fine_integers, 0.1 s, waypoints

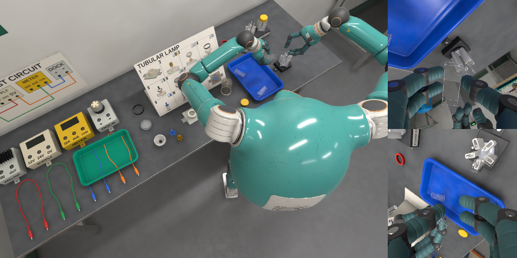R 499 -120 194, 15 49 -86, -49 -72 -49, 18, tips 0 -18 145, 12 17 147, -12 17 147. L 485 -23 159, 23 -62 -75, 91 -15 40, 21, tips 0 19 145, 12 -18 146, -12 -19 146. Base. Camera -281 307 1074, 39 4 -92, -1 -100 -5
49851,-11995,19370,-25092,7166,-141,1770,0,-1787,14538,1152,1692,14653,-1152,1693,14651,48470,-2332,15854,19536,14553,-2558,2109,0,1932,14535,1151,-1837,14648,-1152,-1937,14646,0,0,0

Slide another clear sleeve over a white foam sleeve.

48357,-10985,19870,-23718,4021,-1112,1725,0,-1797,14536,1151,1736,14631,-1151,1639,14680,49858,-4142,15854,17755,15484,-3484,1845,0,1805,14553,1152,-1676,14680,-1152,-1788,14690,-11,-37,0
